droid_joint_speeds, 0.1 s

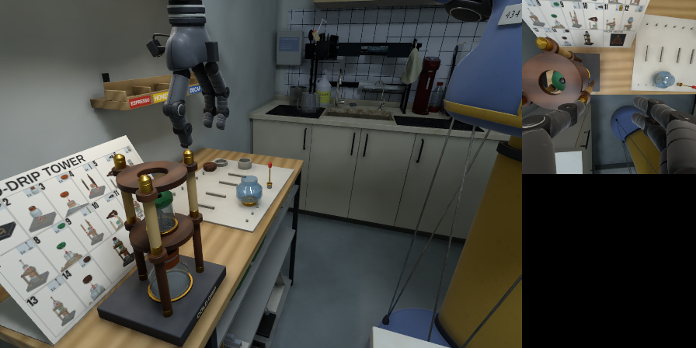R joints 113 11 -123 81 -71 27 -79, 864 -37 353, -4 -9 -100, -56 -82 10, 80, tips 0 -52 177, 15 50 178, -15 51 178. Torso joints 847. Base. Camera 873 517 492, -21 -89 -40, -97 23 1

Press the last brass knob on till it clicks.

[-0.07, -0.01, -0.01, 0.00, 0.04, -0.06, 0.02, 0.47, 0.000, 0.000, 0.000, 0.000, 0.000, 0.000, 0.000, 0.000, 0.000, 0.000, 0.000, 0.000, 0.00]
